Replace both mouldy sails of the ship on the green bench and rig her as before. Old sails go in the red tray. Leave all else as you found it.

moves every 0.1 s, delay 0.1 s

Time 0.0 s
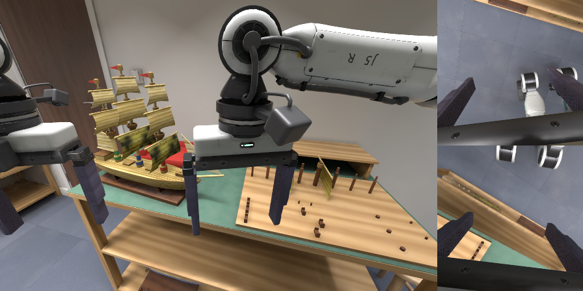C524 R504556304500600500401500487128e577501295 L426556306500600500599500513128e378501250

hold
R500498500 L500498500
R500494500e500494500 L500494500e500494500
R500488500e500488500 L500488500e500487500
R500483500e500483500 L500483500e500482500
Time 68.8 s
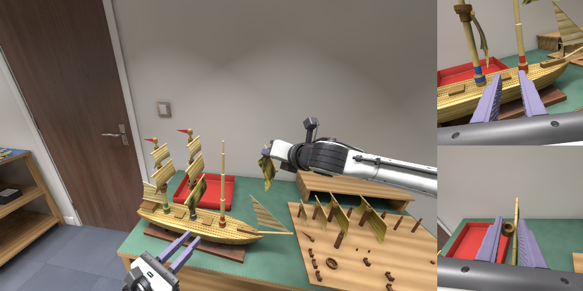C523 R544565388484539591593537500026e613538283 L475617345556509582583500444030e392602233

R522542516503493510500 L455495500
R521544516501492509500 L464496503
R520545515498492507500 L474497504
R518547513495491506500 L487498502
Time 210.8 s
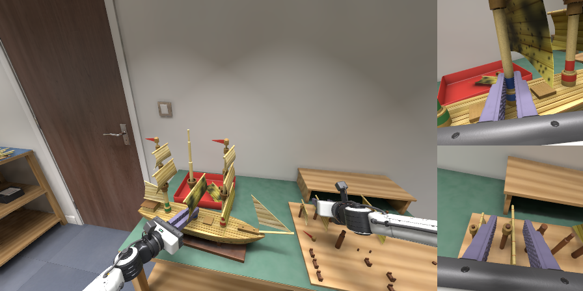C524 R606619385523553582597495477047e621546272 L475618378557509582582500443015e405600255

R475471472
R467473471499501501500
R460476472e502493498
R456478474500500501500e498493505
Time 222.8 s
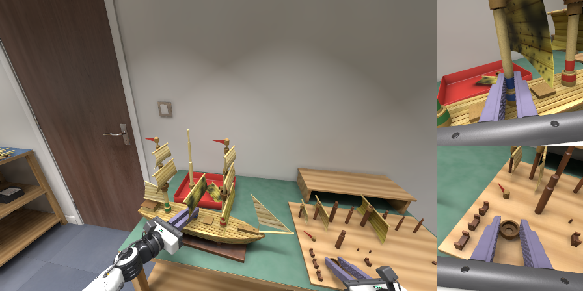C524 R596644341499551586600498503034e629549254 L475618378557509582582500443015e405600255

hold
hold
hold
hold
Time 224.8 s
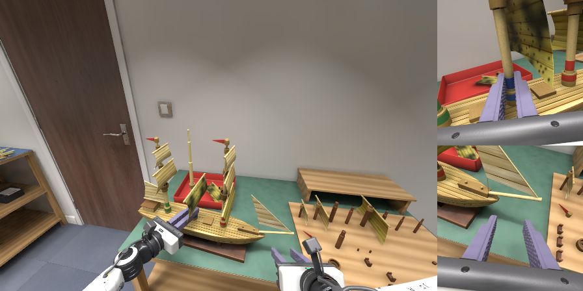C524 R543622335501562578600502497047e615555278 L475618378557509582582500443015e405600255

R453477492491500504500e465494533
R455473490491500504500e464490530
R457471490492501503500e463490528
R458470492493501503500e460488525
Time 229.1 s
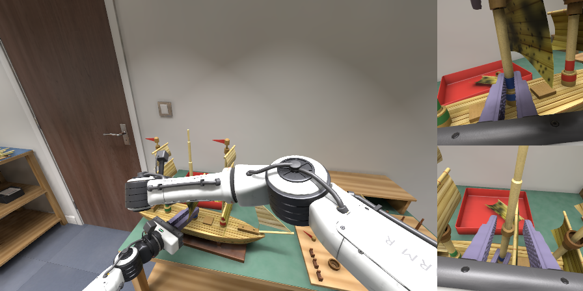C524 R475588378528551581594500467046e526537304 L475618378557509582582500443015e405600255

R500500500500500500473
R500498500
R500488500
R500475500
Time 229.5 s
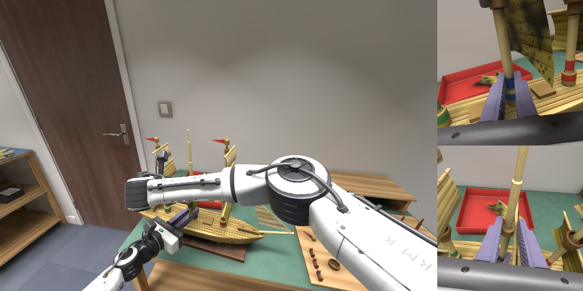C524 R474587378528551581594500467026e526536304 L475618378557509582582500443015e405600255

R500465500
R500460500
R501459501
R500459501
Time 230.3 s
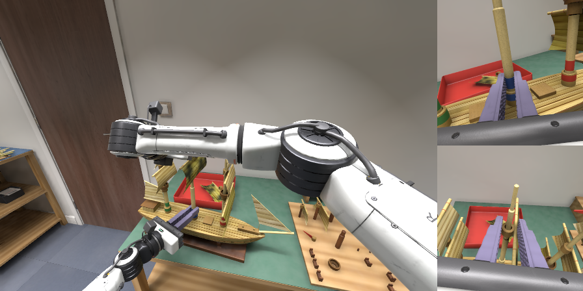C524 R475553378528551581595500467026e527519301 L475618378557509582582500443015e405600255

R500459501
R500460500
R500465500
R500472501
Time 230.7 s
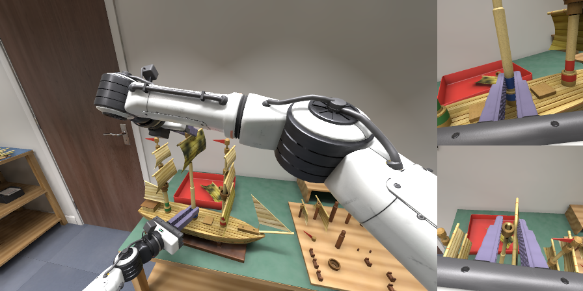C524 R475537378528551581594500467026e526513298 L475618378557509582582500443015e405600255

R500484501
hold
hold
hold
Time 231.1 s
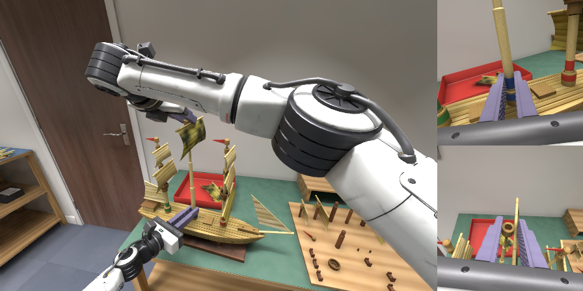C524 R475529378528551581594500467026e524510296 L475618378557509582582500443015e405600255

R503489500 L500500500500500500515
R508476499
R518467496500499502500e519480499
R529465495e533477501 L499500499
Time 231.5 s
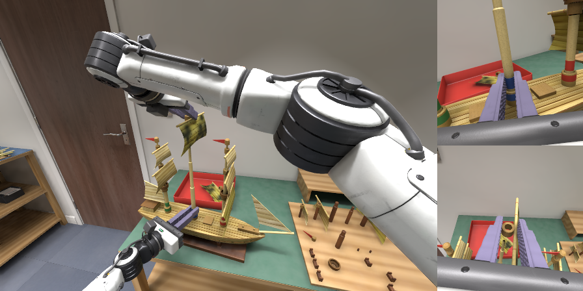C524 R477522378528551581595500468026e528505295 L475618378557509582582500443015e406600255

R540469495500498503500 L495499493
R545477496500497504500 L491499485
R549486498501497505500 L488499482
R550496500501497505500 L486497479
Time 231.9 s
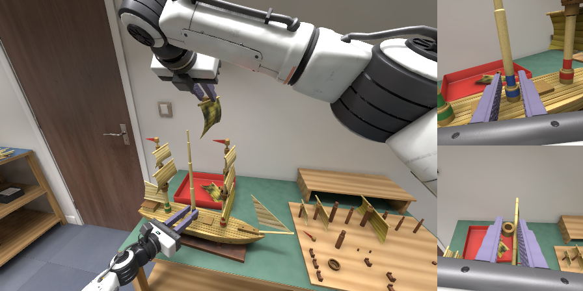C524 R495510376521551583596506472026e552500298 L472618373557509582582500443030e400600250

R549508504501496506500 L481496473
R546519508502495507500 L476496468
R541527510503495507500e560525497 L478497471
R537533511503495507500 L483497477
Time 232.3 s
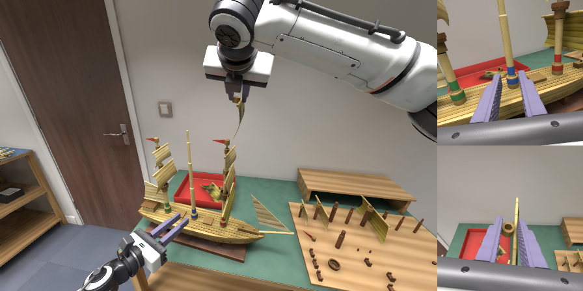C524 R514513377512550586596515478026e573505299 L464617363557509582582500443030e392599241

R533537513503495507500 L491498487
R531539513504495507500
R529541513504496507500
R527542512505496507500
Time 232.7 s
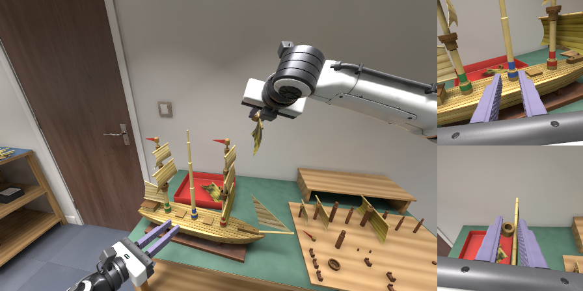C524 R531531382498545589595528488026e600523292 L459616356557509582582500443030e387598235

R525542512505496507500
R525543513504496507500
R525543513504496507500
R525543512503496507500
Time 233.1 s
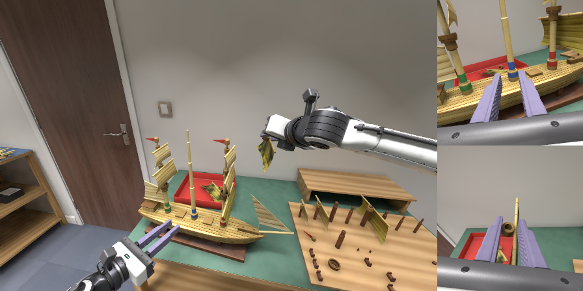C523 R541548387490538592593538495026e611534286 L459616356557509582582500443030e388598235

R525543512502496506500e517516480
R525543512501496506500
R525544512500495506500
R525545512498495505500
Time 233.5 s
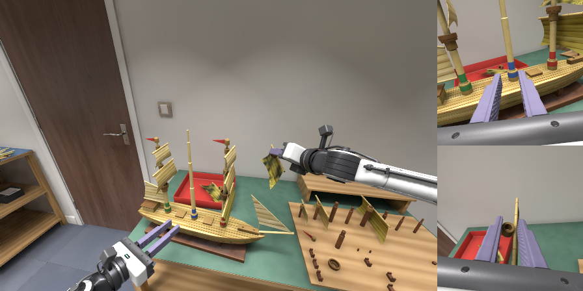C524 R554570393479533592588548503026e619544275 L459616356557509582582500443030e388598235

R524545511496494505500
R524545511495494504500
R524546511495494503500
R523546510495494502500
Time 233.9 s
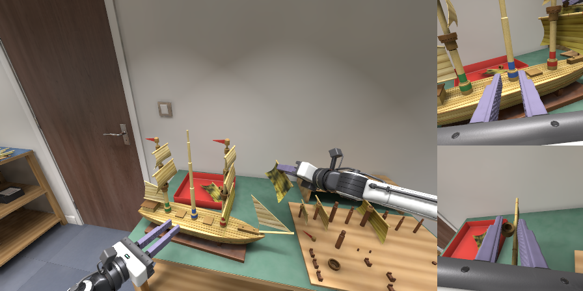C524 R564588398470536588584553507026e620547274 L459616356557509582582500443030e388598235

R524543511495495502500
R524539511496496501500
R520532509
R514524505
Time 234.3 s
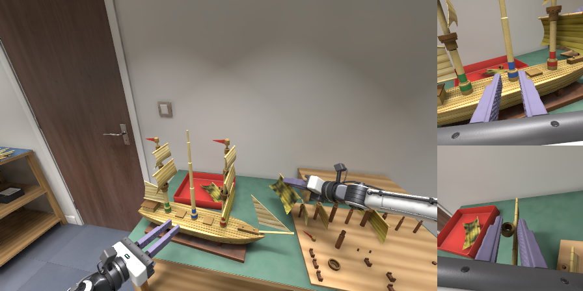C524 R575607402461541583582557510026e614544282 L459616356557509582582500443030e388598235

R507513502499500500500
hold
hold
hold
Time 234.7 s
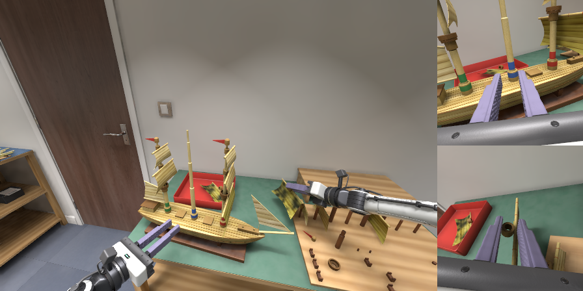C524 R579614404461542582582557510026e612547285 L459616356557509582582500443030e388598235

R500500500
hold
B502500504
B506500515
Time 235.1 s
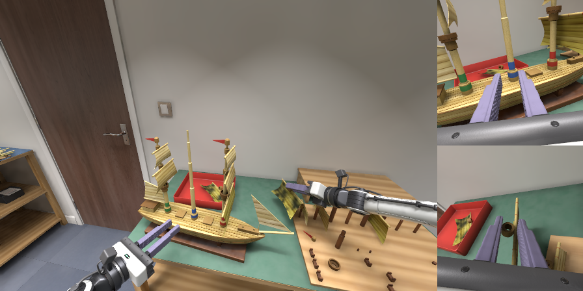C523 R578614404461542582582557510026e612547285 L459616356557509582582500443030e388598235

B512500530
R498501502 B518501545
L498501500 B523501556
R498500501 B525501564
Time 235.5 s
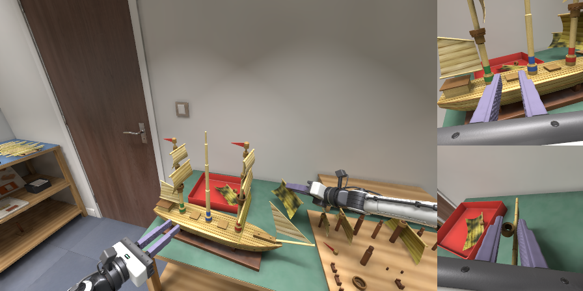C523 R578614404461542582582557510026e613547281 L459616356557509582582500443030e388598236

R499500500 L499500500 B526502567
R499500500 B527502567
B525502563
B522501555
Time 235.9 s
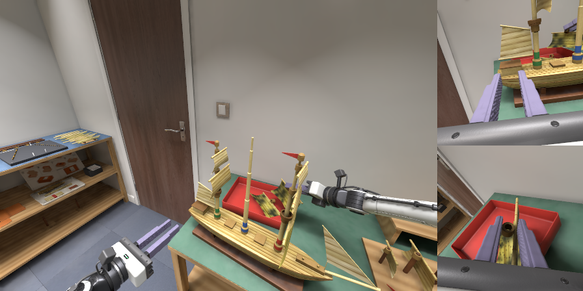C524 R578614404461542582582557510026e613547281 L459616356557509582582500443030e388598235

B517501544
R502499498 L501499500 B511500530
B505500514
R503499498 L503499500
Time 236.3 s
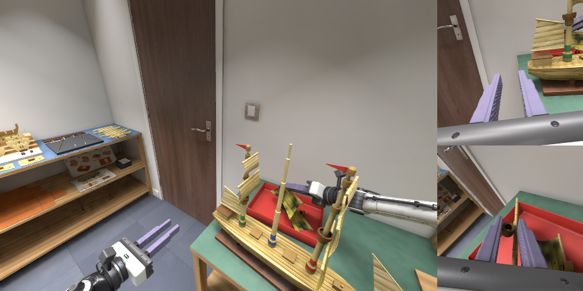C524 R578614404461542582582557510026e612547285 L459616356557509582582500443030e388598234

hold
L500500500
hold
hold
hold
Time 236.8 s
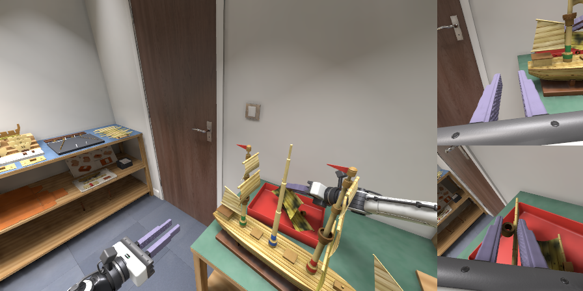C524 R578614404461542582582557510026e612547285 L459616356557509582582500443030e388598235

R501512500
R502524501
R502528501
R503527501
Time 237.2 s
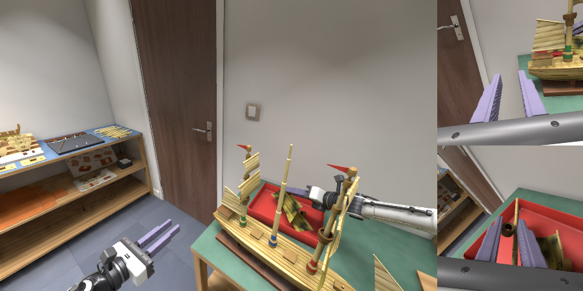C524 R579621404461542582582557510026e610550286 L459616356557509582582500443030e388598235

R502520500
R500513500
R500506500
hold
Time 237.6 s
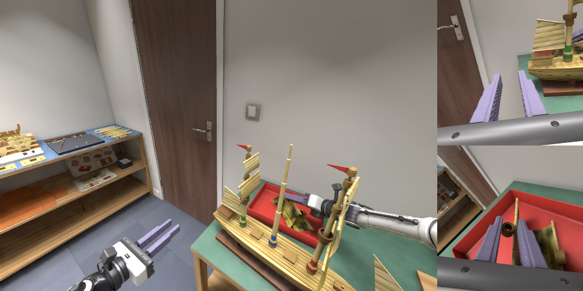C524 R580629404461542582582557510026e607557287 L459616356557509582582500443030e388598235

hold
hold
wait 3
R500499499
hold
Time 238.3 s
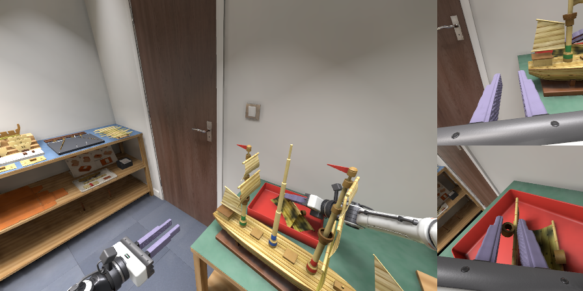C524 R579629404461542582582557510026e607557287 L459616356557509582582500443030e388598235

hold
hold
R501500501500500500540
R501500500500500500540
R500500500500500500540
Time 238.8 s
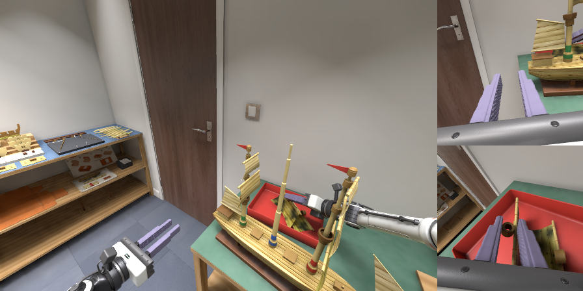C524 R580629404461542582582557510026e607557287 L459616356557509582582500443030e388598235

R500500500500500500540
R500500500500500500523
hold
R501499500
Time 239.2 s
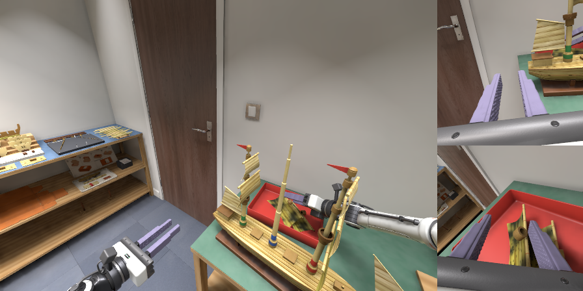C524 R580629404461542582582557510066e607557287 L459616356557509582582500443030e388598235

R506491501
R510483502
R505478500
R496476499
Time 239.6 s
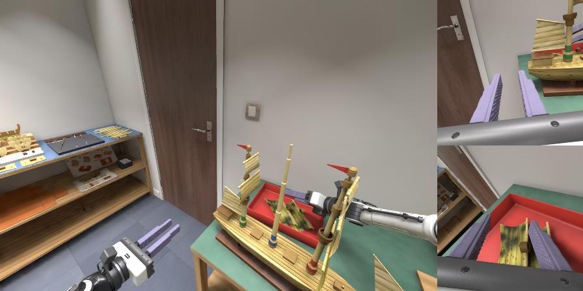C524 R582625404461542582582557510068e608555287 L459616356557509582582500443030e388598235

R491477498
R490480498
R494488499
hold
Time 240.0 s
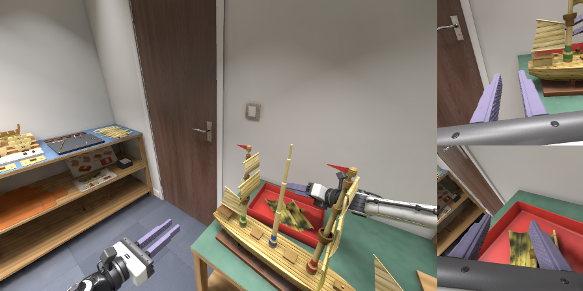C524 R579615404461542582582557510068e612548284 L459616356557509582582500443030e388598235

hold
hold
hold
hold
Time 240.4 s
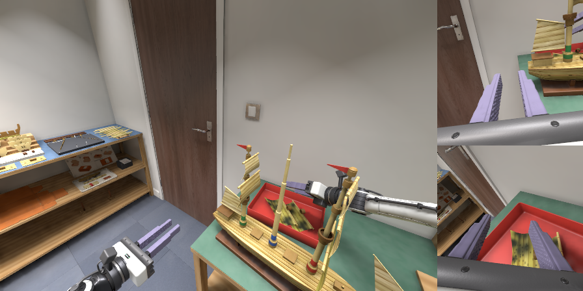C524 R579614403461542582582557510068e612547284 L459616356557509582582500443030e388598235

hold
hold
hold
B498500495
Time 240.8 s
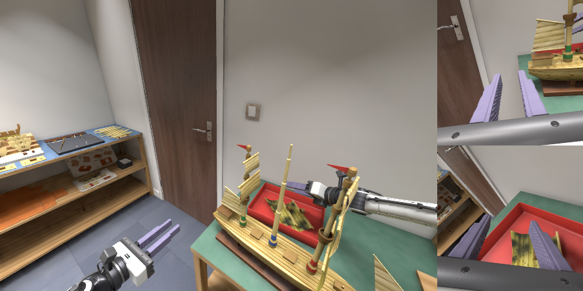C524 R579614403461542582582557510068e612547284 L459616356557509582582500443030e388598235

B493500484
B487500468
R502499498 L502499499 B481501454
B477501443
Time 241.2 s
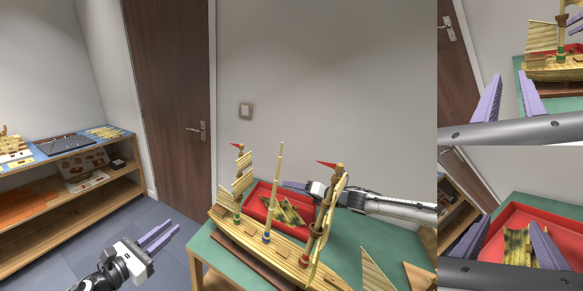C524 R579614403461542582582557510068e614547280 L459616356557509582582500443030e389598235

R501499499 L501499500 B474502436
B473502432
R501500499 L500500500 B473502433
B475501437
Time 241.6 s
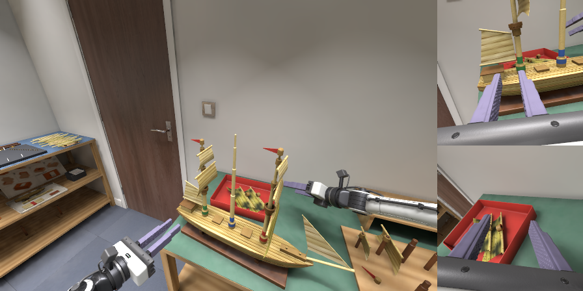C524 R579614403461542582582557510068e612547284 L459616357557508582582500443030e388598235

B479501446
R499500501 B484501458
R498500502 B489501472
R498500502 L498501500 B495500487
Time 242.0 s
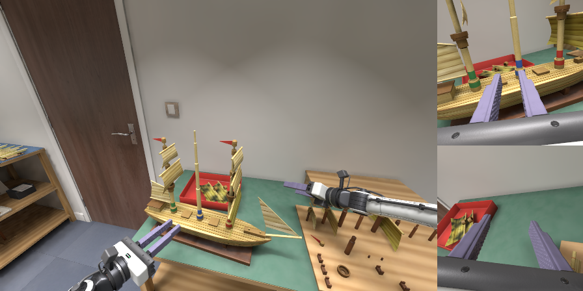C523 R579614403461542582582557510068e612547284 L459616357557509582582500443030e388599235

R498500502
R498501501 L499501500
L499500500
hold
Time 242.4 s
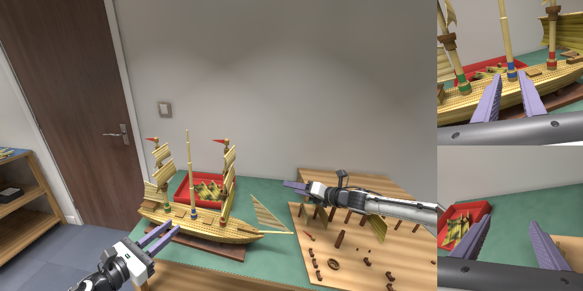C524 R578614403461542582582557510068e612547284 L459616356557509582582500443030e388598234

hold
hold
hold
R509496496503500501474
R520492491507500502500
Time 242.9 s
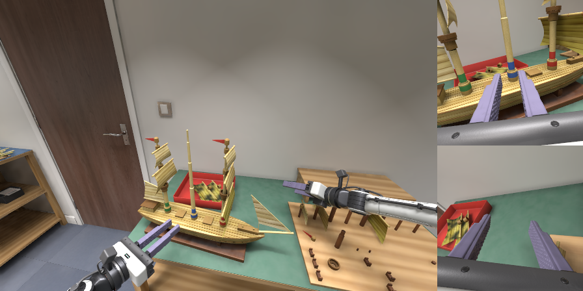C524 R579614403461542582582557510068e612547284 L459616356557509582582500443030e388598235

R532488486511501502500
R539484484513501500500
R545484482511503495500
R546486482507505491500
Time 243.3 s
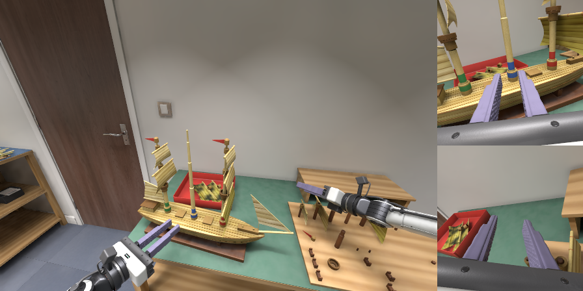C524 R591609398462529588581556517042e620552273 L459616356557509582582500443030e388598235

R545491482502506488500
R544496483498507486500
R541498485496508486500
R538501486494509486500
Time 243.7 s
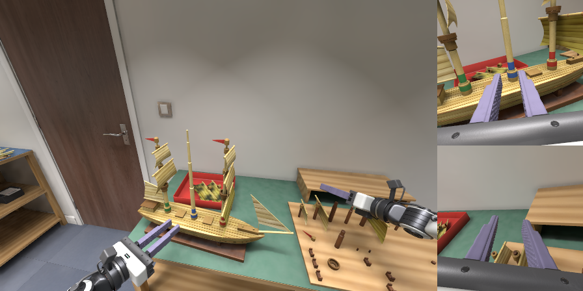C524 R612605389475531592591539512042e627549261 L459616357557509582582500443030e388598235

R537504486493509486500
R538506485493509487500
R541509485493510487500
R543512485493510488500
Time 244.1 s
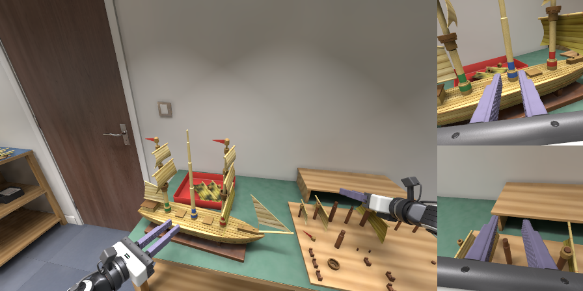C524 R629606382496543590598520495042e629545254 L459616356557509582582500443030e388598235

R544516487495508489500
R544518489496507491500
R534517492498505495500
R523513495499502498500
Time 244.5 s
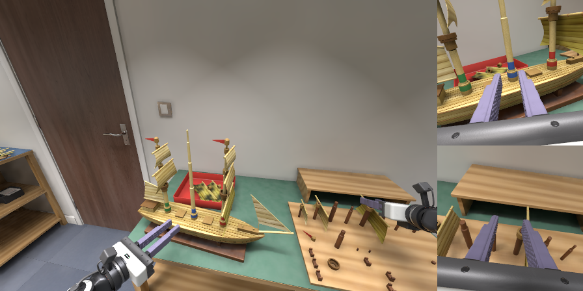C524 R648613376515550585598502482042e630545252 L459616356557509582582500443030e388598235

R512508497
R503502500
hold
hold
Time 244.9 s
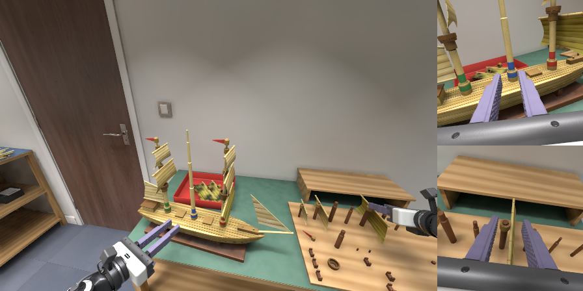C524 R654616375517550585598500480042e630546253 L459616356557509582582500443030e388598235

hold
R500500500
R500503504
R499508511
R498510513501500499500
